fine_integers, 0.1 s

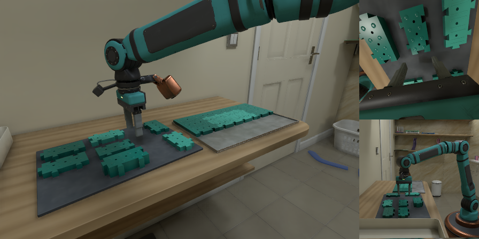R 727 314 71, 0 -1 -100, 100 1 0, 65. Camera 177 508 316, 77 -52 -36, -57 -82 -2
72737,31359,7138,22075,22271,-170,6464

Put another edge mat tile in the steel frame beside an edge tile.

73426,36872,6544,22096,22338,-73,6464
